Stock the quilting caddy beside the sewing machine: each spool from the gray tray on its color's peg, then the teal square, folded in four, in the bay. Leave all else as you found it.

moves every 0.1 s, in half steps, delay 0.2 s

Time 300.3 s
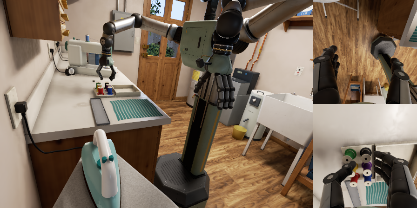C522 R422571524501600500590499543044t500469645i523530646m500530646r477530646e461473582 L552540385500600499459501591126t500576645i523426647m500426647r477426647e622441395

hold
hold
hold
R502498502
Li500495498r500495498
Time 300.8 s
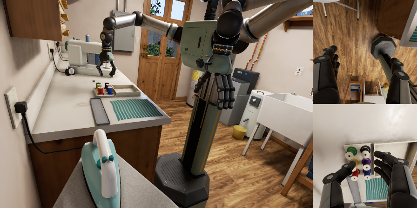C522 R422566524501600500590499543045t500468645i523530646m500530646r477530646e462470582 L552540385500600499459501591126t500576645i523426647m500426647r477426647e622441395

Li500487494r500487494
Li500481490r500481490
Li500485491r500485491
Li500487491r500487491
Li500489491r500489491
hold
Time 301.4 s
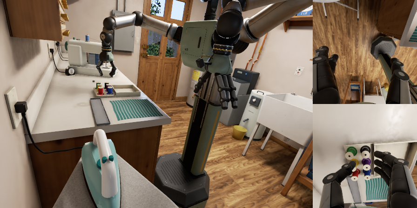C522 R422566524501600500590499543045t500468645i523530646m500530646r477530646e462470582 L552540385500600499459501591126t500576645i523409638m500426647r477409638e622441395

Li500495496r500495496
Ri500501500r500501500
Rt500493502i500511502m500507502r500511502
Rt500479505i500529503m500520504r500529503
Rt500465503i500554493m500534502r500554493
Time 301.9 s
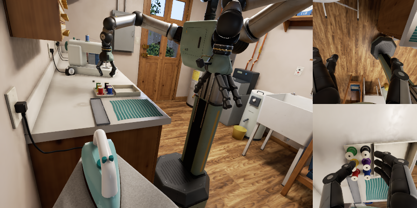C522 R422566524501600500590499543045t500468645i523530646m500530646r477530646e462470582 L552540385500600499459501591126t500576645i523397629m500426647r477397629e622441395

Rt500467499i500553486m500535498r500553486
Rt500474496i500540482m500524496r500540481
Rt500486496i500520487
Rt500492497i500509492r500510492
Ri500504496r500505496
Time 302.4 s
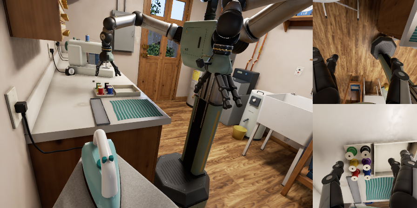C522 R422566524501600500590499543120t500432648i523593637m500570648r477592637e462470582 L552540385500600499459501591126t500576645i523397629m500426647r477397629e622441395

R504498501t500499499m500499500 L504498501t500498500m500502500
R514498493500506500500t500504500m500495500 L513500497501494504500t500495500m500505500
R528498486500514500500t500508500m500492500e500496492 L524504493504488509500t500492500m500508500
R547498474500524500500t500510500m500490500 L536510487507480514500t500490500m500510500
R561498464500532500500t500510499m500490499 L545512481510474519500t500490500m500510500
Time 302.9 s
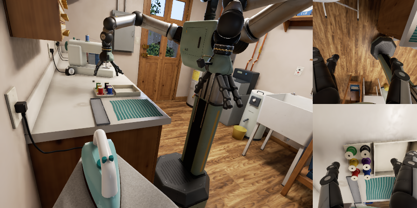C522 R423566523501600500591499542126t500427645i523598633m500571647r477602629e462470582 L553540385499600500457500590126t500573645i523397629m500429647r477397629e624442395

R566498459500534500500t500508499m500490499e497500485 L543514483512472521500t500491500m500510500
R569498458500534500500t500507500m500490500e499488475 L540514486509470523500t500493500m500510500
R566500459500536500500t500506500m500490500e500488473 L533512491510470521500t500494500m500511500
R564500461498536498500t500506500m500489500e497498475 L528512494512470521500t500494499m500511500
R564500459498536498500t500507500m500488500 L521512497512470521500t500493499m500511500
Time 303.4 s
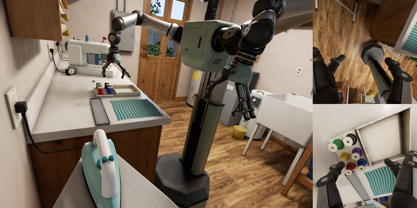C522 R439566513501600500599499515097t500440645i523598633m500555646r477602629e462469580 L563544381481598507439483577097t500560646i523397629m500444647r477397629e644449402

R566500459500534500500t500508499m500488500e498496463 L514512503510472521500t500492499m500511500
R566500459500534500500t500509499m500489500e502482462 L498518516506484511500t500492500m500511500
R566498459500536500500t500509500m500495500e501490459 L477524530t500491500m500505500
R566498459500536498500t500509500m500495500e499502459 L447524546498506498500t500491500m500505500
R564500461498534498500t500509500e501502457 L423520559495510493500t500491500m500504500
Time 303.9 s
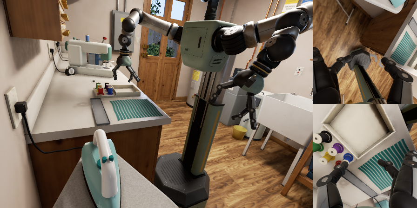C522 R457566502501600500598499481071t500450645i523598633m500538646r477602629e461467571 L566548381462592509427465559071t500550645i523397629m500461647r477397629e655453411

R564500461500534500500t500509500e507486448 L412516564494512490500t500491500
R564498463500534500500t500501500m500498500e510484447 L414512563496512491500t500496500
R559498466500530500500t500503500i500503497m500492499r500498502e506494454 L426510555497510493500t500495500
R549498472498526500500i500504496m500499500r500501500 L441508546497508495500t500498499m500504499
R540498478500522500500t500501500 L448506540497506495500t500499500m500500499
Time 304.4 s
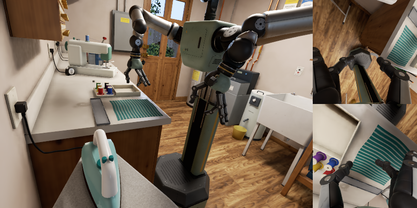C522 R474566490500600500587500450055t500461645i523598633m500533647r477602629e463465558 L546554395469595509430471566054t500539645i523397629m500467647r477397629e641464392

R530498486500516498500t500504500m500504500 L460504532497504495500t500499500m500501500
R518500494500508498500m500502500 L478502518t500498500m500498500
R511500496498506500500 L487500511498502500500
R511500498 L489500514m500499500
R511500498500504500500e499502496 L489500514500502500500e473522492
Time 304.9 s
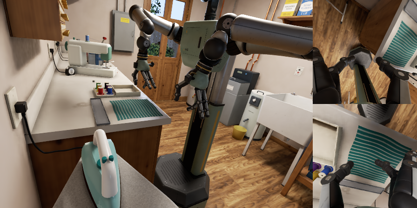C522 R484566484501600500576500435052t500463645i523598633m500533646r477602630e464466550 L534556403473596508432475569051t500536645i523397629m500468646r477397629e623489379

R511500496500506500500e503500488 L489502512500502498500e475504492
R509500496500506500500 L488500510498502498500e475498492
R509500498500504500500 L490500510e479500493
R509502498500504500500 L489500514500502500500e479500493
R511500498500506500500 L489500514500502500500e479500493
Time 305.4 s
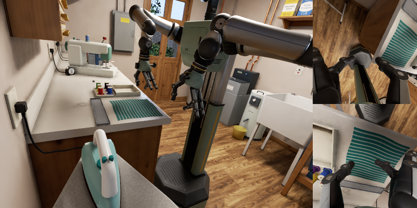C522 R487566483501600500573499432050t500465645i523598633m500533646r477602630e464466548 L530557406474596508434476571050t500535645i523397629m500467646r477397629e617493377

R511498496 L489498512e477498493
R511500496500504500500e501502494 L489500512498502500500e475498494
R509500498500506500500e502506492 L488500510498502498500e475500494
R511502496500508500500 L482500515e465500492
R526514485500518500500 L455506535499506496500e421496489
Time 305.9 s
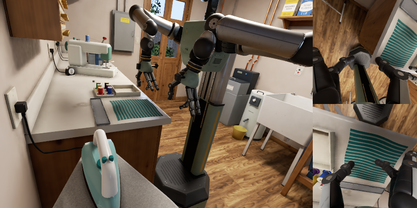C522 R489567481501600500570499428050t500465645i523598633m500533646r477602630e464467546 L527557408475596508435477572050t500535645i523397629m500467646r477397629e612492376

R540528476500528500500 L426510555497510493500e375486491
R540544476500534500500 L410512562495510493500
R531550482500534500500 L410514562495510493500
R525544489500526500500e500526480 L412512564495512493500e365444527
R518532494498518502500e504526480 L414510565495512493500e367412544
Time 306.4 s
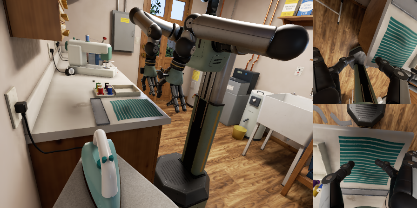C522 R496573476500600500554500416050t500465645i523598633m500533646r477602630e466472537 L512559418480598507438482576050t500535645i523397629m500467646r477397629e587490374

R510516500 L412508562493510492500e373424554
R505504503500502500500 L412512564495510493500e381440566
L411512560495512493500e387454577
L411512558495512495500e393480583
L413518561495510495500e401502585
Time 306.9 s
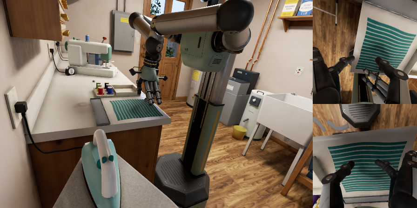C522 R500580474500600500541500409050t500465645i523598633m500533646r477602630e467478532 L487563435489599505445490583050t500535645i523397629m500467646r477397629e551474387

L416526557495510493500
L427546553495512493500
L439562546495512495500
L461560530497510497500
L480546518498506498500
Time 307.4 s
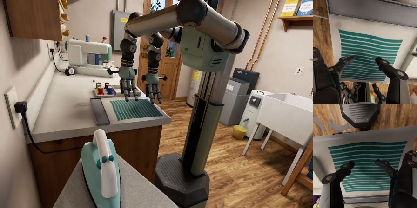C522 R500580474500600500541500409050t500465645i523598633m500533646r477602630e467478532 L464571450497600502454497589050t500535645i523397629m500467646r477397629e525475411

L494526507
hold
hold
L502498500
hold
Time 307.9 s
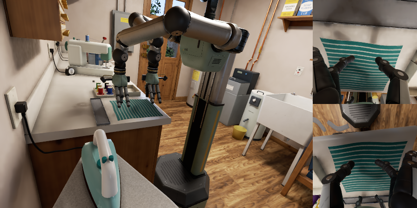C522 R500580474500600500541500409050t500465645i523598633m500533646r477602630e467478532 L457581455500600500459500591050t500535645i523397629m500467646r477397629e518481421

hold
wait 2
L504498501
L505496503
hold
hold
